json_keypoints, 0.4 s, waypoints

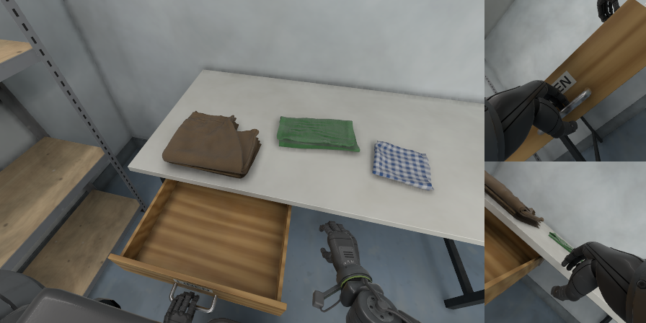R 392 -131 828, 51 17 -84, 84 14 53, 39, tips 12 14 105, 17 65 105, 3 66 105, -11 65 102, -23 67 92. L 192 172 681, 75 0 -67, -67 0 -75, 27, tips 13 -20 104, 18 -59 105, 4 -59 105, -10 -60 102, -23 -61 92. Base. Head 14 49. Camera 126 19 1387, 64 16 -75, 25 -97 0
{"right": {"points": [331.5, -150.7, 928.9, 367.7, -134.9, 811.8, 417.3, -126.3, 843.3], "thumb": [12.4, 13.5, 104.6], "index": [17.3, 65.1, 105.0], "middle": [3.3, 65.8, 105.1], "ring": [-11.0, 65.3, 102.4], "little": [-23.3, 67.2, 92.1]}, "left": {"points": [102.1, 172.0, 761.1, 176.0, 171.8, 663.6, 207.2, 172.0, 698.5], "thumb": [12.6, -19.7, 104.1], "index": [18.1, -59.3, 105.3], "middle": [3.8, -59.0, 104.7], "ring": [-10.3, -59.8, 102.3], "little": [-22.7, -61.4, 91.8]}, "base": [0.0, 0.0, 0.000], "head": [0.249, 0.849]}

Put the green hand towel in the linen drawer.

{"right": {"points": [331.4, -150.7, 929.1, 367.4, -134.9, 811.9, 417.2, -126.3, 843.5], "thumb": [12.6, 14.0, 104.6], "index": [17.3, 65.3, 105.0], "middle": [3.3, 65.9, 105.1], "ring": [-10.9, 64.6, 102.4], "little": [-23.3, 67.3, 92.1]}, "left": {"points": [70.5, 171.8, 789.3, 141.2, 171.5, 688.4, 178.6, 171.8, 730.0], "thumb": [12.5, -14.1, 104.1], "index": [18.1, -64.1, 105.3], "middle": [3.7, -64.1, 104.7], "ring": [-10.3, -64.7, 102.3], "little": [-22.6, -66.3, 91.8]}, "base": [0.0, -0.1, 0.000], "head": [0.246, 0.851]}
